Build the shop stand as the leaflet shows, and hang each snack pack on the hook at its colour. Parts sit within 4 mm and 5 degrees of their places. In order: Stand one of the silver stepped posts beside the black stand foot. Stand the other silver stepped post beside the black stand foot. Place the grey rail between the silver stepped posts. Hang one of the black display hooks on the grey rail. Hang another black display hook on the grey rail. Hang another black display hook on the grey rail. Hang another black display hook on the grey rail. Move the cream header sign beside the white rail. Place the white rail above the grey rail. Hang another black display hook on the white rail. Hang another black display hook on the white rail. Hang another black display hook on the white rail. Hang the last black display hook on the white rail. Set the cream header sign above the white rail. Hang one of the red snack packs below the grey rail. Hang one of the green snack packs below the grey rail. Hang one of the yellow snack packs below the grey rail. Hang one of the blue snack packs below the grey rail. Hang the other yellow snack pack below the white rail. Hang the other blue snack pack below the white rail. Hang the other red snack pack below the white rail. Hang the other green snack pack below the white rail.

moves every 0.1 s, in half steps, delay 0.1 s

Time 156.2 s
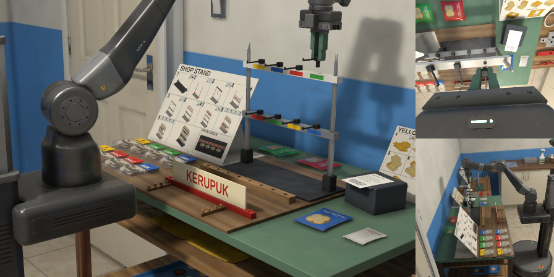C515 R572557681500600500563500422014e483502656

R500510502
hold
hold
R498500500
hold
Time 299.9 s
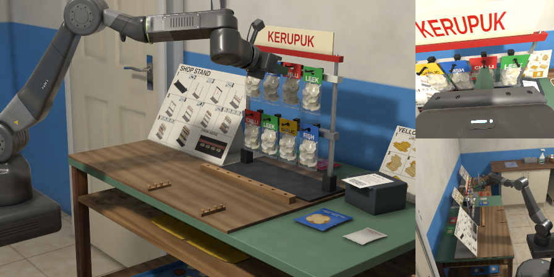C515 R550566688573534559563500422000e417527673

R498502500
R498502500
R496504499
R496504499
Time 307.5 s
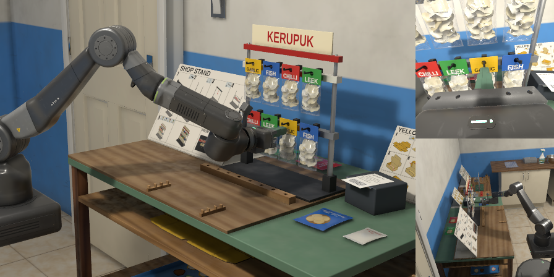C515 R551608688577500563563500423000e434546663

R482498487500500500540
R472496480500500500540
R463496473500500500540
R456498468500500500540
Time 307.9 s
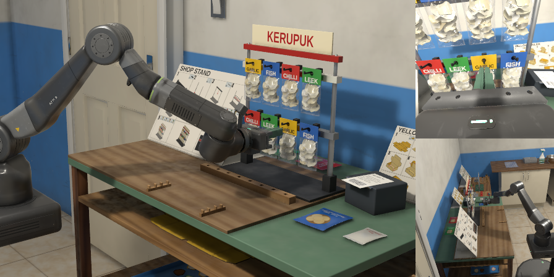C515 R545607684578500563563500422023e431543660

R454498465500500500540
R453496463500500500540
R460498470500500500540
R470498480500500500529
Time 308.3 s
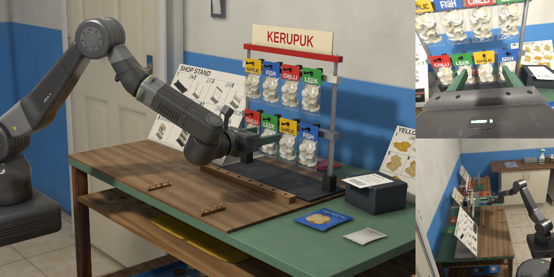C515 R537607677578500563563500422091e428540657

R483498490
R493498495
hold
hold
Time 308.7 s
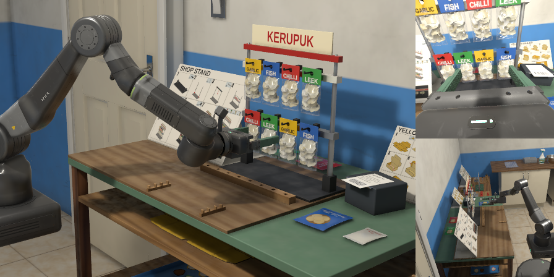C515 R534607675578500563563500422110e426538656

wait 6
R498500500
hold
hold
R498496502
hold
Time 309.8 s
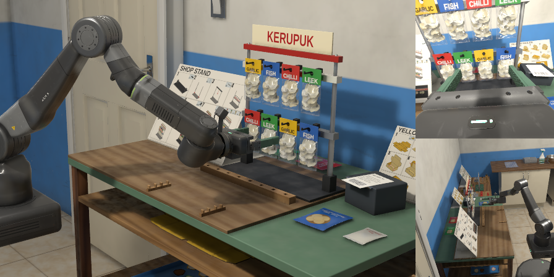C515 R534608675578500563563500422110e426539655

hold
hold
hold
hold
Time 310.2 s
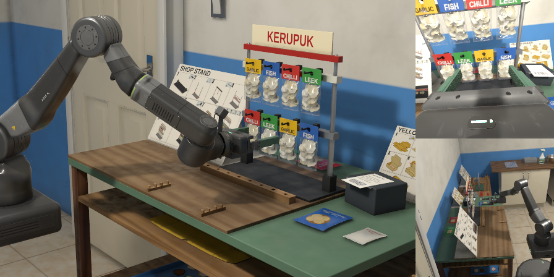C515 R534607675578500563563500422110e426539656

hold
hold
hold
hold
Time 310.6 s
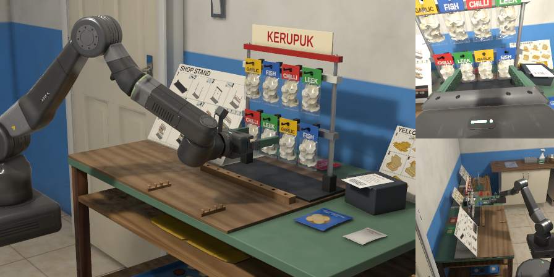C515 R534607675578500563563500422110e426539656

done
